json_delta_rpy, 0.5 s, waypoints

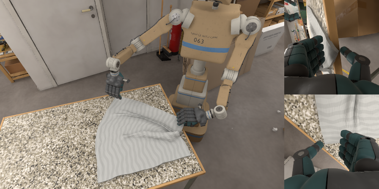R 505 -548 117, 5 0 -100, 100 -8 5, 57, tips 0 -43 180, 43 40 184, 14 40 184, -14 40 184, -43 40 184. L 532 -27 9, 25 -85 -47, -15 45 -88, 56, tips 0 44 181, 43 -38 184, 14 -38 184, -14 -38 184, -43 -38 184. Camera 1260 -39 1049, -63 -25 -74, -35 94 -3

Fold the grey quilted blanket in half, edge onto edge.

{"right": {"position": {"x": 0.0, "y": 0.0, "z": -0.1}, "grip": 0.37, "thumb": {"thumb_x": 0.0, "thumb_y": -0.5, "thumb_z": 0.1}, "index": {"index_x": 0.0, "index_y": 0.0, "index_z": 0.5}, "middle": {"middle_x": 0.0, "middle_y": 0.4, "middle_z": -0.6}, "ring": {"ring_x": 0.0, "ring_y": 0.2, "ring_z": 0.5}, "little": {"little_x": 0.0, "little_y": 0.4, "little_z": -0.6}}, "left": {"position": {"x": -2.7, "y": 4.7, "z": 1.9}, "grip": 0.25, "thumb": {"thumb_x": 0.0, "thumb_y": -9.6, "thumb_z": 0.1}, "index": {"index_x": 0.0, "index_y": 9.5, "index_z": 0.0}, "middle": {"middle_x": 0.0, "middle_y": 9.5, "middle_z": 0.0}, "ring": {"ring_x": 0.0, "ring_y": 9.5, "ring_z": 0.0}, "little": {"little_x": 0.0, "little_y": 9.5, "little_z": 0.0}}}
